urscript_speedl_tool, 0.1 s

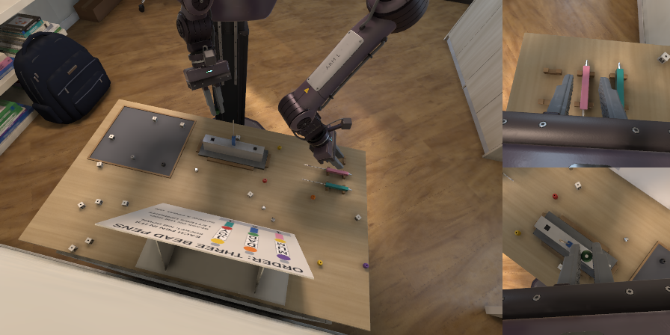R -69 507 484, 23 87 -44, -89 -1 -46, 14. L 323 646 414, 69 71 -15, -22 0 -98, 32. Base. Camera 786, 5 86 50, 100 -5 0

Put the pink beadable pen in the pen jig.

speedl(in_tool([0.036, -0.092, 0.042, 0.54, -0.01, -0.78]), a=5) # right
rq_move(254) # right
speedl(in_tool([0.000, 0.000, 0.000, 0.00, 0.00, 0.00]), a=5) # left
rq_move(181) # left
set_base([0.000, 0.000, 0.00])
